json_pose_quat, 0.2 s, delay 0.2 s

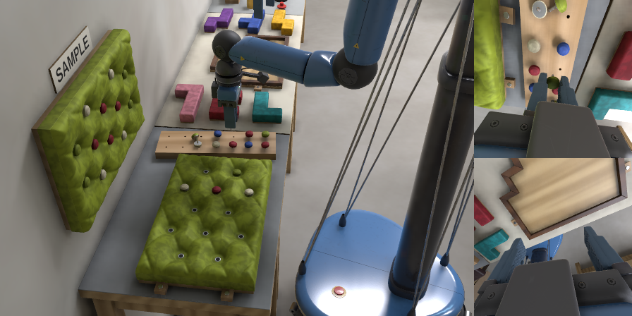R 506 -259 219, 0 0 -100, 0 -100 0, 94. L 431 188 88, 0 0 -100, 26 -96 0, 20. Base. Camera -65 1231 886, 33 -71 -63, -92 -40 -3
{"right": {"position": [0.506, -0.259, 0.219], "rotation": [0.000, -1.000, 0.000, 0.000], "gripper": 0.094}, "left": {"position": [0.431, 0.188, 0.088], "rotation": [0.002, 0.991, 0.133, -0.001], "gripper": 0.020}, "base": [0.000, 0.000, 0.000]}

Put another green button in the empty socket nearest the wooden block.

{"left": {"position": [0.430, 0.272, 0.097], "rotation": [0.001, 0.991, 0.133, -0.001], "gripper": 0.000}}
